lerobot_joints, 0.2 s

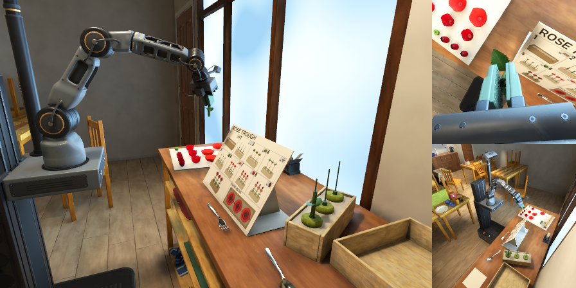R joints 9 26 79 27 57 119, 629 -19 370, 39 33 -86, 64 -76 0, 9. Torso joints 577. Base. Camera 295 -1041 500, 32 90 -28, 94 -34 0
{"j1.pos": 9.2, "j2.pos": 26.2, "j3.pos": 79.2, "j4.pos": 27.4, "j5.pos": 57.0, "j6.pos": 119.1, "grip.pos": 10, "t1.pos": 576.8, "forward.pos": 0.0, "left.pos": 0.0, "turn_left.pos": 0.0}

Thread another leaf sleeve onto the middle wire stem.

{"j1.pos": 9.2, "j2.pos": 26.4, "j3.pos": 79.0, "j4.pos": 27.3, "j5.pos": 57.1, "j6.pos": 119.2, "grip.pos": 0, "t1.pos": 576.8, "forward.pos": -44.1, "left.pos": 0.0, "turn_left.pos": 0.0}
